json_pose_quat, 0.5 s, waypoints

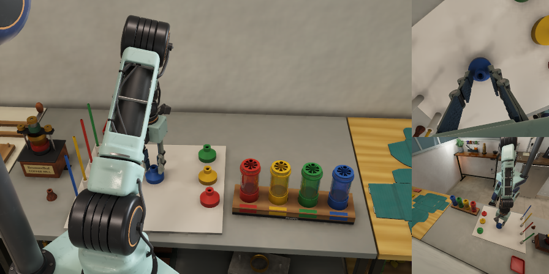R 428 341 64, 0 0 -100, 35 -94 0, 37. Base. Camera -258 -501 1058, 57 52 -64, 65 -76 -3
{"arm": {"position": [0.428, 0.341, 0.064], "rotation": [0.001, -0.984, -0.179, 0.001], "gripper": 0.037}, "base": [0.000, 0.000, 0.000]}

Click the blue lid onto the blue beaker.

{"arm": {"gripper": 0.013}}
